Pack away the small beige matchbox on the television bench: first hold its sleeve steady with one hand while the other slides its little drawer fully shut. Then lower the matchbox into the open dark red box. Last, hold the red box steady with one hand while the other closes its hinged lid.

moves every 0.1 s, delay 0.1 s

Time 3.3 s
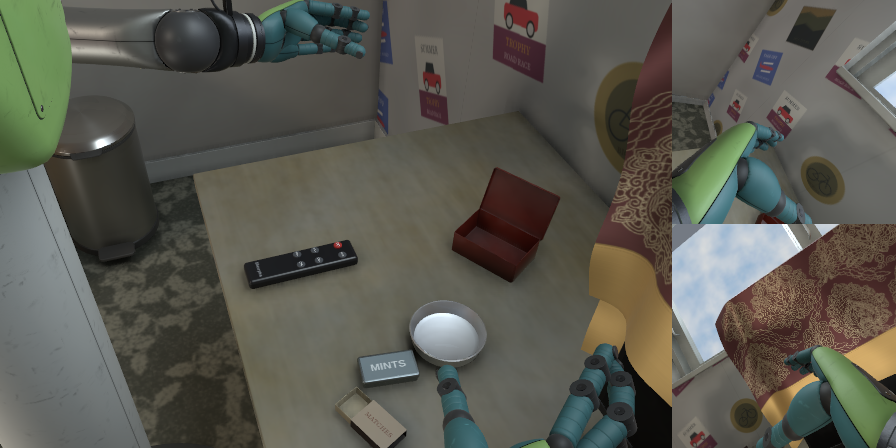C543 R531601316527512596588456481096t515488623i521606624m504606625r487607622l472604602e431577236 L504599444598518490492487401096t515512623i521394624m504394625r487393622l472396602e373590437

hold
Lm500502500
Li498500500m500519499r500511501l500502501
Li496500500m500544485r500542494l502524507
Li495500500m502555462r502563467l506554496
Lm502540457r503550448l507560468
Li498500500m502517470l505537455
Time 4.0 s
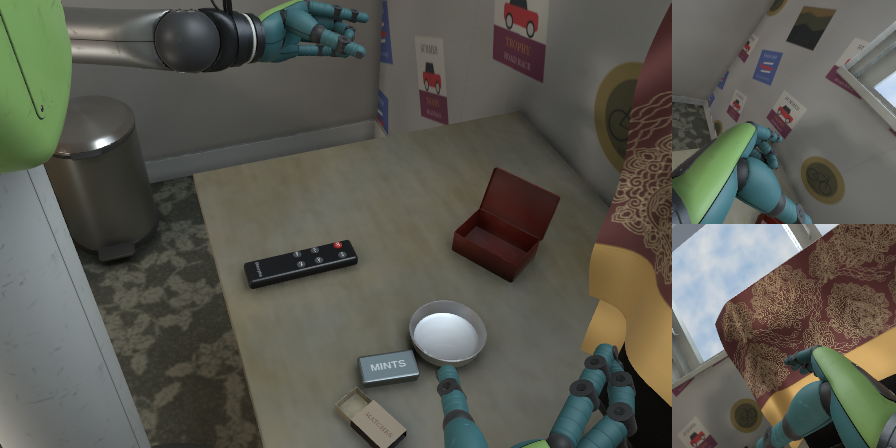C543 R531601316527512596588456481096t515488623i521606624m504606625r487607622l472604602e431577236 L504599444598518490492487401075t515512623i517395624m505448599r488451602l476439605e373590437

Ll501511465
Lm500501494l500500486
Lm500500495r500499495l500499494
Rm500498500
Ri498500500m500481499r500489501l500498501
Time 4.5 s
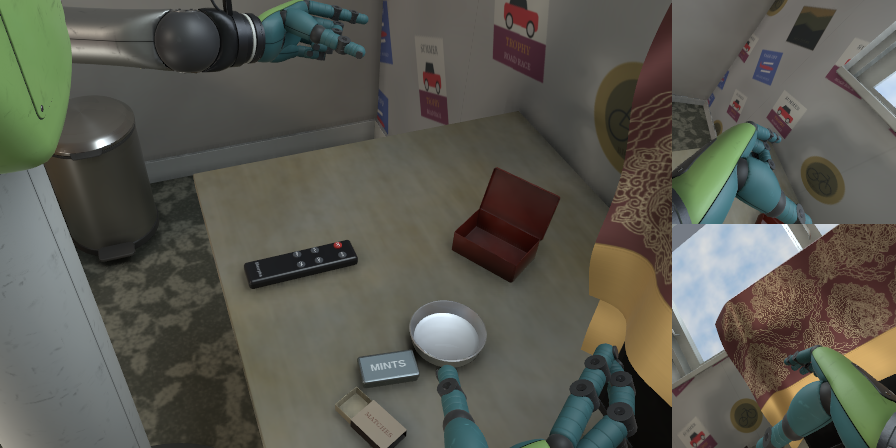C543 R531601316527512596588456481096t515488623i521606624m504606625r487607622l472604602e431577236 L504599444598518490492487401072t515512623i515395624m506457575r490460568l478461561e373590437

Ri496500500m500456485r500458494l502476507
Ri495500500m502445462r502437467l506446496
Rm502460457r503450448l507440468
Ri498500500m502483470l505463455
Rl501489465
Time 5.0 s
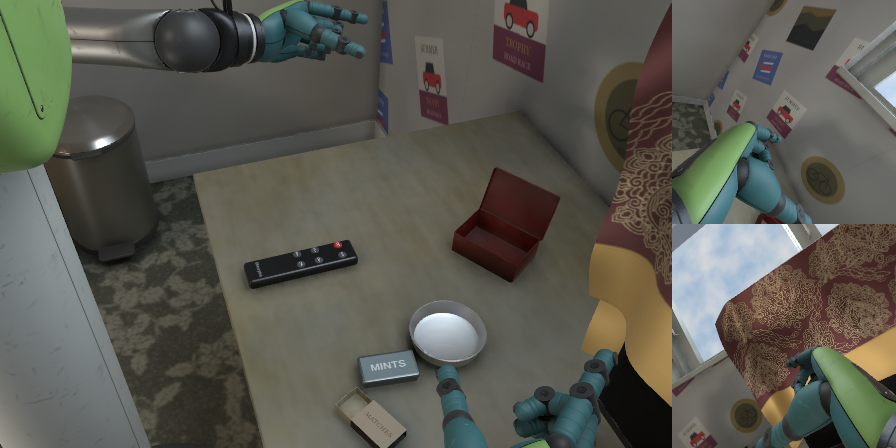C543 R531601316527512596588456481071t515488623i516604624m506545585r490540580l478541586e431577236 L504599444598518490492487401072t515512623i515394624m506457574r490460566l479461560e373590437

Rm500499494l500500486
Ri500499500m500500495r500501495l500501494
R499505502498498500500t500506501i500494501 L498505493501502501500t500495501i500504501
R497512505495496501500t500511501i500489501 L496513483502505504500
R496521509492493502500t500512501i500486501 L493522472504507506500t500495501i500504501
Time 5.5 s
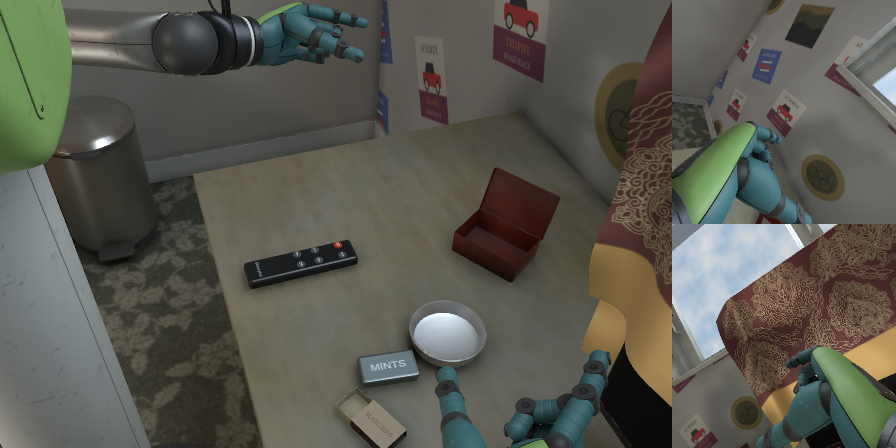C543 R531603317525514596588456484065t515491624i515601625m506543574r490540567l479539560e432576236 L504601442597520488490488401067t515509624i515397625m506457574r490460566l479461560e372590437

R494528513490491503500t500513500i500486500 L490528464505510507500t500495501i500506501
R494532514488490504500t500512500i500488500 L489531459505512509500t500498500i500502500
R493532515487489504500t500506500i500494500 L489532458505512509500
R493532515487489503500t500506500i500497500 L490532458505511509500
R493533515487489503500t500504500i500496500r500500499 L490532458506512509500
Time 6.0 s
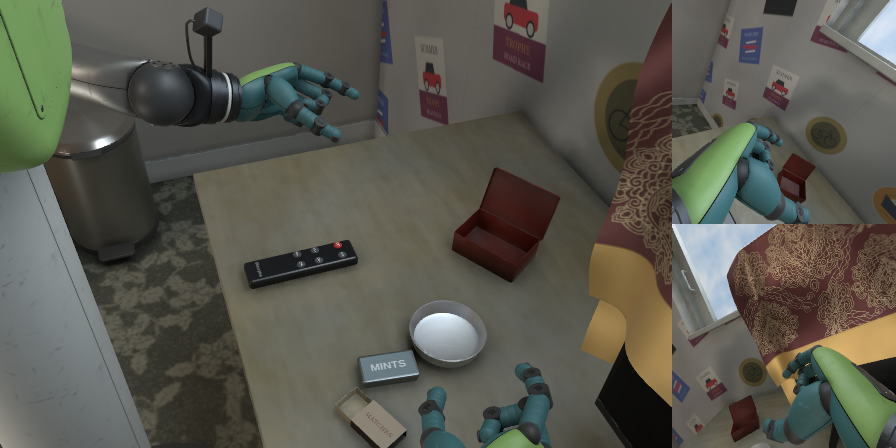C543 R527618323508532594591460505040t515508624i516583625m506543574r490540566l479539560e443574233 L499615423591534474475494403061t515505624i516401625m506457574r490460566l479461560e369588435

R493533515487489504500t500510500i500490500m500500497r500500497l500500498 L490532458506512509500
R493533515487489504500t499500500i500499500m501500500r499500500l501500500 L490532458505512509500
R493533515487489503500t500499500i500504500m500500501r500500501 L489532457505512509500
R493533516488489503500t500497500l500500501 L489532458505512509500
R493533516488489504500 L490531458505512509500
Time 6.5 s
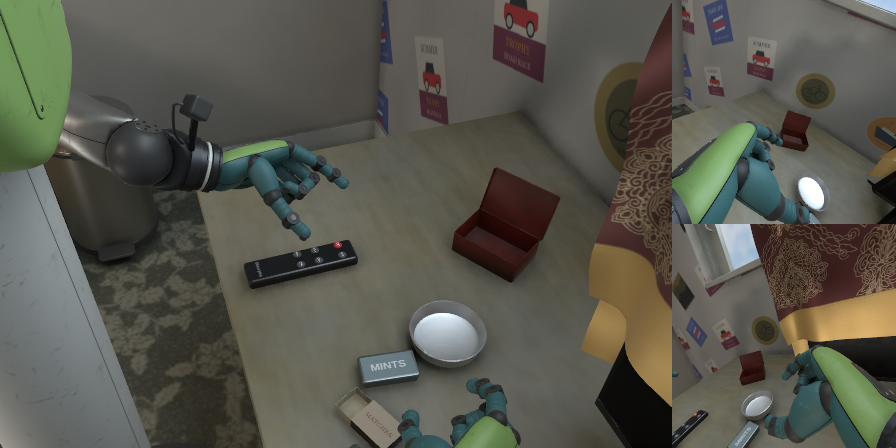C543 R522638332486555582589471535035t515512624i515581625m506543574r490540566l479539560e458573235 L492635397575553460453499412061t515505624i515401625m506457574r490460566l479461560e370590432

R493534516487489504500 L490532457506512509500
R493533516487489503500 L491532458506512509500
R492532516487489503500 L490532458505512509500
R491531518487489503500 L491533459505512509500
R491531518487489503500 L491535460505512510500
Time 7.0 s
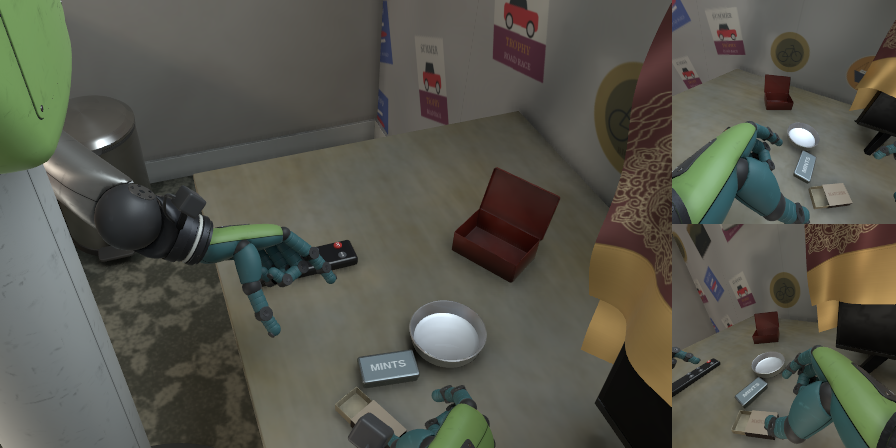C543 R517657340466570563581488557036t515512624i515582625m506543574r490540566l478539560e476573242 L486653374555568452436498424061t515505624i515401625m506457574r490460566l479461560e376595426

R493526516489491503500 L493532468505510508500
R495518512492493502500 L495526478504507506500
R496510507495496501500 L496517487502505504500
R498504503 L499507496
hold
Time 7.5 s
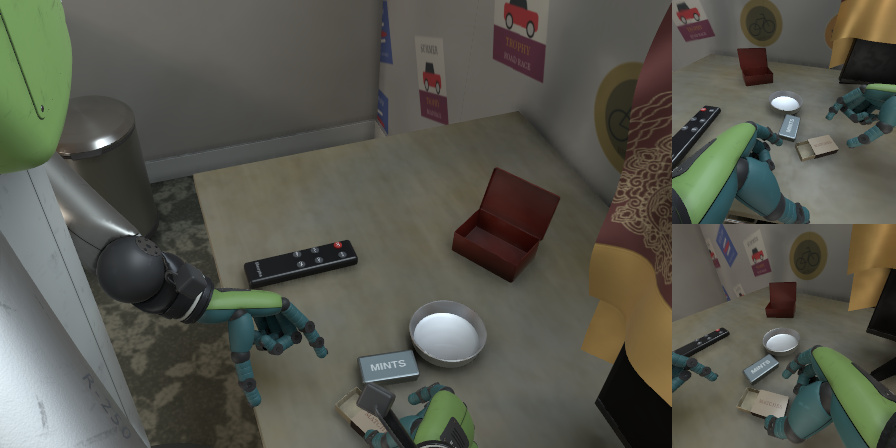C543 R514668346457577547573500568036t515512624i515582625m506543574r490540566l478539560e490573253 L483667361541577450426496433061t515505624i515401625m506457574r490460566l479461560e383599419

hold
R500501501 L501501500
R498510504500499500500 L505507498
R495519507 L509514495
R494522508 L513520494
R495521506 L513522494
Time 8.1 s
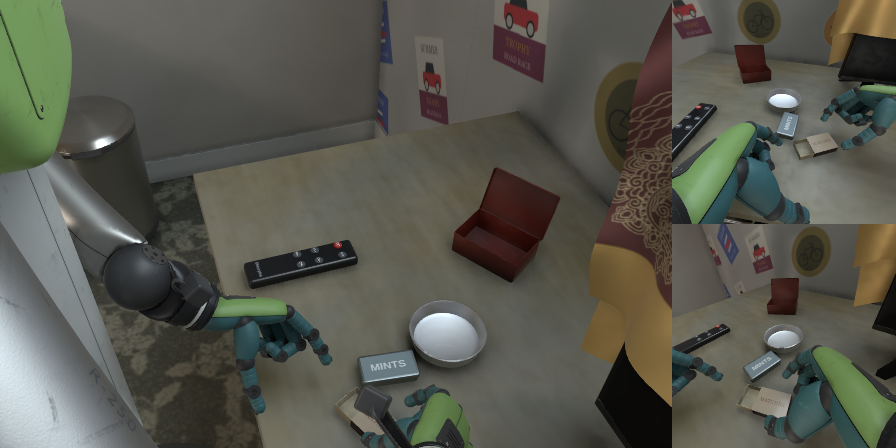C543 R513672347456577547573500569036t515512624i515582625m506543574r490540566l478539560e489576256 L485670360541577450426496433061t515505624i515401625m506457574r490460566l479461560e386600418

R495518505 L510519495
R497513504 L504514497
R498508502 L501508499
hold
hold
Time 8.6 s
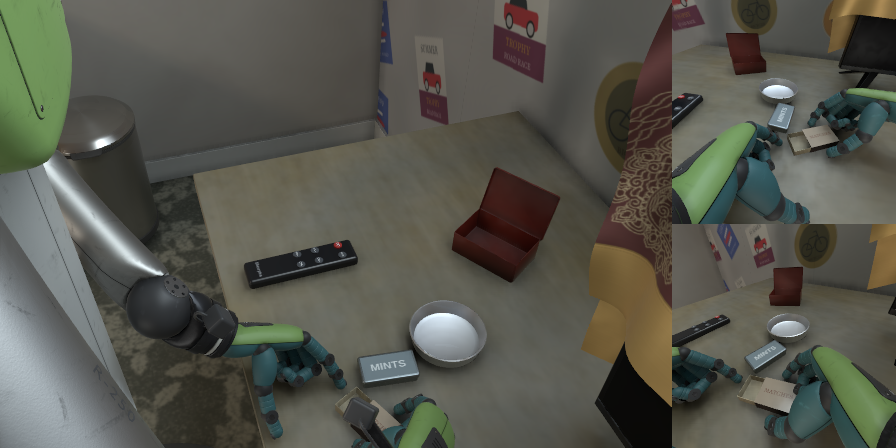C543 R511680350456577547573500569036t515512624i515582625m506543574r490540566l478539560e486582262 L489679358541576450426496433061t515505624i515401625m506457574r490460566l479461560e392603413

hold
Rt500506500i500495500 L501500499
hold
Ri500495500 L502500498
Rt500504500i500495500
Rt500504500 L502500498
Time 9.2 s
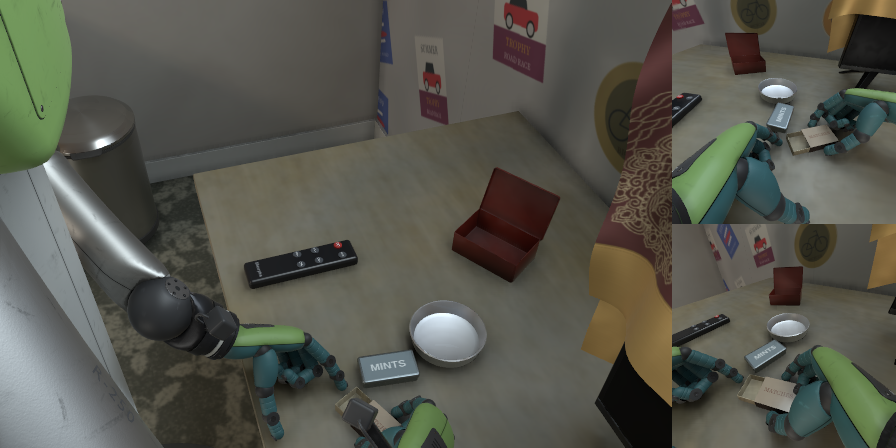C543 R511680350456577547573500569028t515517624i516577625m506543574r490540566l478539560e486582262 L489679357540577450426496433061t515505624i515401625m506457574r490460566l479461560e392603413

Ri500495500 L502500498
Rt500504500i500496500 L505500495
Rt500501500i499500500 L508500492
Rt500507499i500494499m500500499r500500499l500500499 L510500490
Rt501514497i502486497m500500497r500500497l501500497 L509500489
